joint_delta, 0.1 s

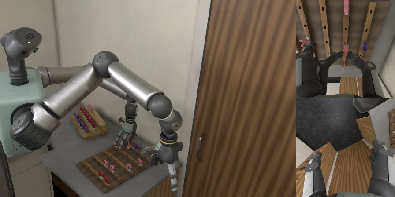R joints 128 -11 112 97 72 35 95, 501 -453 1296, 0 0 -100, 0 100 0, 126, tips 0 -75 145, 23 74 147, 0 74 147, -23 74 147. L joints 84 23 -108 68 -71 5 -25, 596 182 987, -6 -1 -100, 94 32 -6, 5, tips 0 12 145, 23 -80 144, 0 -11 146, -23 -83 143. Torso joints 930. Base. Camera 101 -1130 2006, 38 81 -45, 92 -40 5

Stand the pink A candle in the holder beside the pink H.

L516573491553502502467495t500491497i500502500m500514494r500504502 B500500500
